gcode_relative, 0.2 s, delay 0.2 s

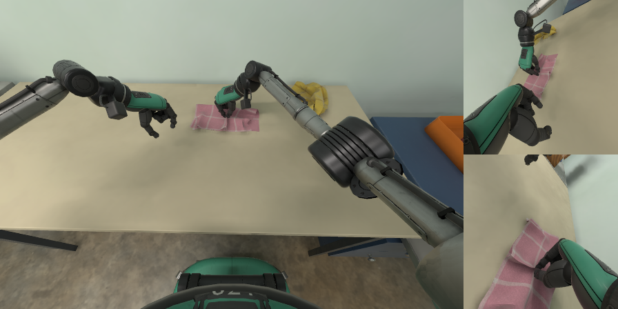R 670 21 796, 17 -4 -98, 21 98 0, 0, tips 15 41 124, 16 55 126, 6 45 63, -10 41 57, -22 41 51. L 506 202 885, -1 0 -100, -70 72 0, 25, tips 15 -19 124, 15 -74 125, 6 -43 74, -10 -40 66, -21 -39 59. Base. Head 0 45. Camera 147 1 1253, 58 0 -81, 0 -100 0

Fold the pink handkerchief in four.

T1 G91 G1 X-0.1 Y-0.4 Z12.8
T1 M100 (thumb) -0.9 -11.5 7.3
T1 M100 (index) -2.7 11.0 7.7
T2 G91 G1 X0.0 Y0.0 Z0.0 A0.0 B0.0 C0.0 S24.4
